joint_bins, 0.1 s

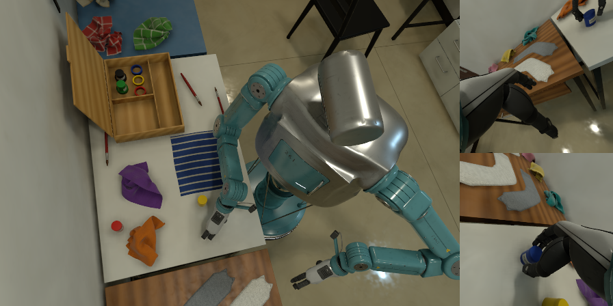R joints 18 14 -41 115 -5 -84 37, 432 -75 41, 0 0 -100, 99 12 0, 46, tips 15 16 125, 21 78 126, 4 76 125. L joints -15 70 -12 144 24 -58 47, 328 271 93, -1 -1 -100, -97 25 1, 96, tips 15 12 123, 21 -106 124, 4 -106 125. Torso joints 302. Base. Camera 631 -21 1275, -35 -16 -92, -67 73 12

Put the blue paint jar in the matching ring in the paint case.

128 128 128 128 128 128 128 100 128 128 128 128 126 128 128 127 128 128 128 128 128 128 128 128 255 128 128 128 128 128 128 128 128 128 128 128 128 128
